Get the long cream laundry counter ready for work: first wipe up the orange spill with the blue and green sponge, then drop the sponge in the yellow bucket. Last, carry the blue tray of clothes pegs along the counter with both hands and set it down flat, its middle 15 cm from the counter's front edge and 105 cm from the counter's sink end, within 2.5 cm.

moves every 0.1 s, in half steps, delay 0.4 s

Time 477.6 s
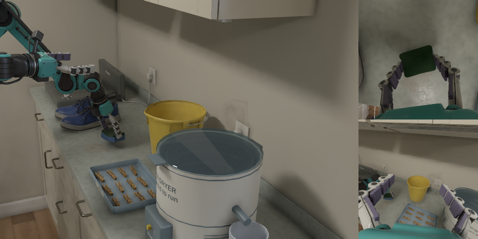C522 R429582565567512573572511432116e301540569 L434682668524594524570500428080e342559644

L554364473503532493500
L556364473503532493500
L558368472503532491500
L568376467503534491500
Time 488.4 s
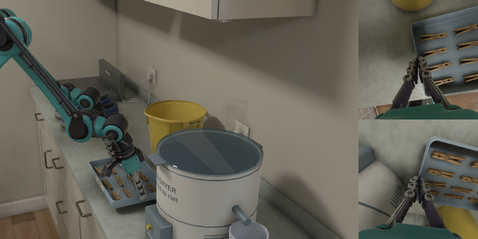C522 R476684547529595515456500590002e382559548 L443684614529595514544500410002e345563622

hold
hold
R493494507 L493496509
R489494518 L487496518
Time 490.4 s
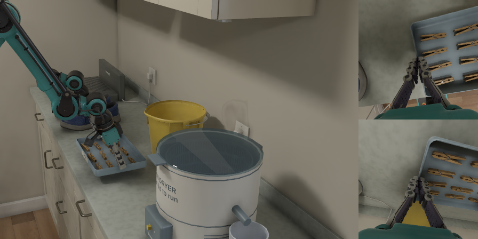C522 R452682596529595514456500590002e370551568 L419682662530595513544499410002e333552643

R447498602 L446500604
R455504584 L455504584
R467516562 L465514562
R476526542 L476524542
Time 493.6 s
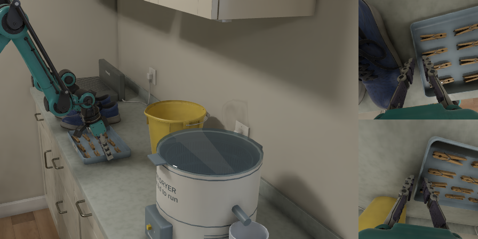C522 R435691631529595514456500590022e368555588 L402691697529595514544500410022e331555661

R467400483 L467402483
R463388482 L463388482
R467396483 L467396483
R473418486 L473418486
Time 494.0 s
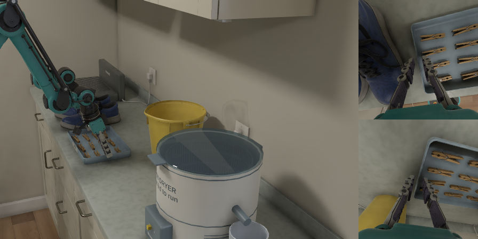C522 R434687631529595514456500590022e366554587 L401687697529595514544500410022e329553660

R484446490 L484446490
R491470495 L491470495
hold
R498492498
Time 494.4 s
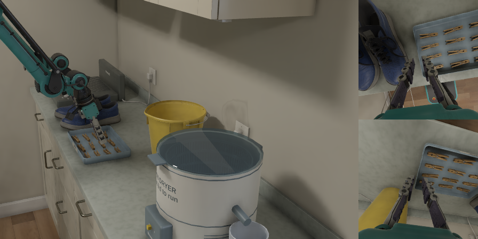C522 R429671628529595514456500590022e353544578 L396671694529595514544500410022e315544653

hold
hold
hold
hold
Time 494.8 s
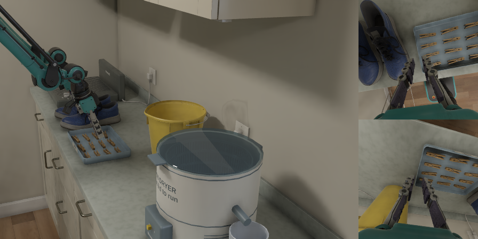C522 R427666627529595514456500590022e347541574 L394666694529595514544500410022e309541650

hold
hold
hold
hold
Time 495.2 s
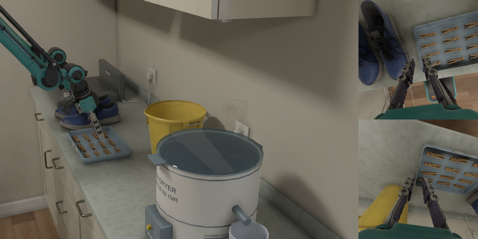C522 R427666627529595514456500590022e347541574 L394666694529595514544500410022e308541649

hold
hold
hold
hold
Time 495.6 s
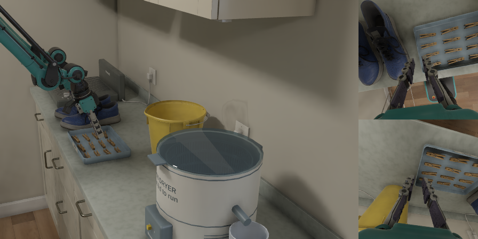C522 R427666627529595514456500590022e347541574 L394666694529595514544500410022e308541649

hold
hold
hold
hold
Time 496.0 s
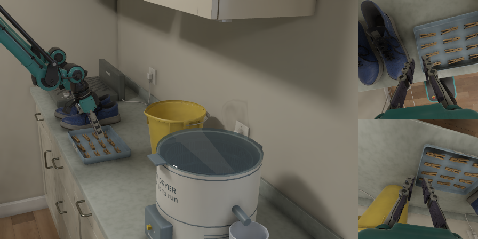C522 R427666627529595514456500590022e347541574 L394666694529595514544500410022e308541649

hold
hold
hold
hold
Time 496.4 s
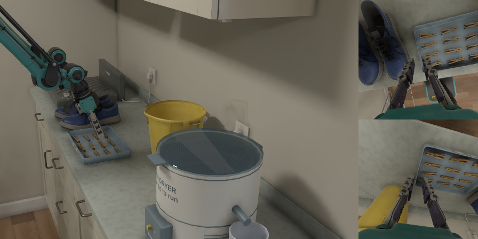C522 R427666627529595514456500590022e347541574 L394666694529595514544500410022e308541649

done
